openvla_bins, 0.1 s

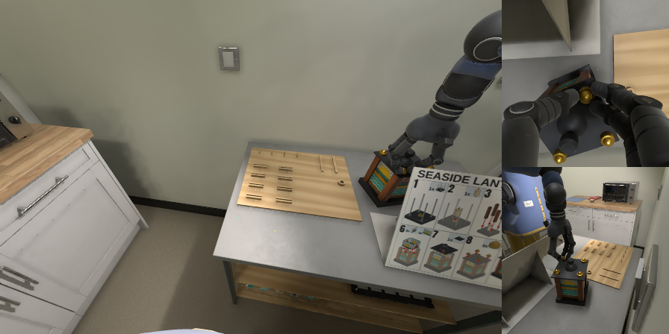R 490 -1 620, 1 74 68, -95 -22 24, 15, tips 0 -21 177, 15 17 178, -15 17 177. Base. Camera 611, -1 -74 -68

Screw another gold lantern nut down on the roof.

128 128 128 128 101 103 36 128 128 128 128 128 128 128 128 128 128 128 128
